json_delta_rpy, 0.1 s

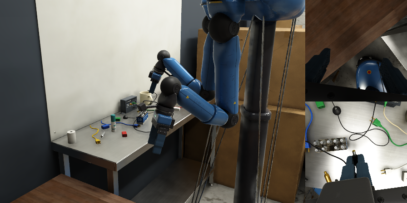R 410 -330 175, 32 -12 -94, -9 -99 10, 8. L 322 385 152, 25 17 -95, 27 -96 -10, 94. Base. Camera 224 1350 606, 10 -95 -28, -99 -11 0

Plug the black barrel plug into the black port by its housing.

{"right": {"position": {"x": 11.9, "y": -22.1, "z": -5.0}, "rotation": {"roll": 0.8, "pitch": -0.8, "yaw": -4.0}, "grip": 0.00}}
